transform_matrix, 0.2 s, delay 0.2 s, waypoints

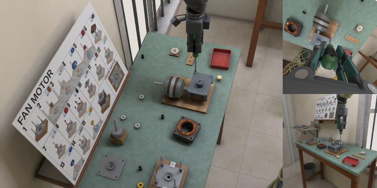R 685 -162 243, -1 0 -100, 12 -99 -1, 31. Camera 446 786 1278, 27 -53 -80, -93 -34 -9
matrix: 0.993 0.121 -0.014 0.685 0.121 -0.993 0.005 -0.162 -0.013 -0.006 -1.000 0.243; gripper: 0.031

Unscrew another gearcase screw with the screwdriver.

matrix: 0.694 0.719 -0.018 0.684 0.719 -0.695 -0.007 -0.161 -0.017 -0.008 -1.000 0.244; gripper: 0.020
